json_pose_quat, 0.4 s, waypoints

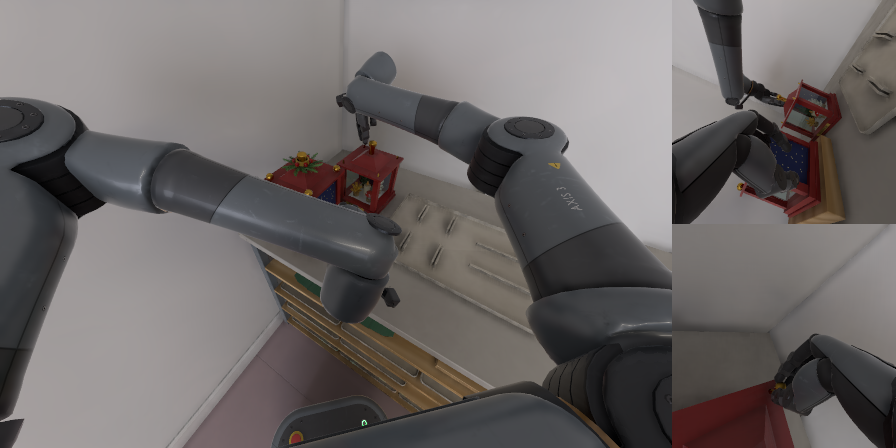R 805 -234 186, -2 -13 -99, 100 -9 -1, 9, tips 17 32 124, 24 57 125, 6 59 124, -13 42 59. L 457 -86 146, 61 21 -76, -74 48 -46, 17, tips 17 -23 124, 25 -69 125, 6 -44 75, -13 -40 67. Base. Camera 129 -15 518, 68 -13 -72, -18 -98 0
{"right": {"position": [0.805, -0.234, 0.186], "rotation": [0.042, 0.737, 0.672, -0.051], "gripper": 0.009, "thumb": [0.017, 0.032, 0.124], "index": [0.024, 0.057, 0.125], "middle": [0.006, 0.059, 0.124], "ring": [-0.013, 0.042, 0.059]}, "left": {"position": [0.457, -0.086, 0.146], "rotation": [0.336, -0.501, 0.793, -0.079], "gripper": 0.017, "thumb": [0.017, -0.023, 0.124], "index": [0.025, -0.069, 0.125], "middle": [0.006, -0.044, 0.075], "ring": [-0.013, -0.040, 0.067]}, "base": [0.000, 0.000, 0.000]}

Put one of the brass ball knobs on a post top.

{"right": {"position": [0.804, -0.231, 0.177], "rotation": [0.044, 0.737, 0.672, -0.049], "gripper": 0.000, "thumb": [0.018, 0.039, 0.122], "index": [0.024, 0.052, 0.124], "middle": [0.006, 0.057, 0.123], "ring": [-0.014, 0.042, 0.059]}, "left": {"position": [0.457, -0.085, 0.146], "thumb": [0.017, -0.023, 0.123], "ring": [-0.013, -0.040, 0.066]}, "base": [0.000, 0.000, 0.001]}
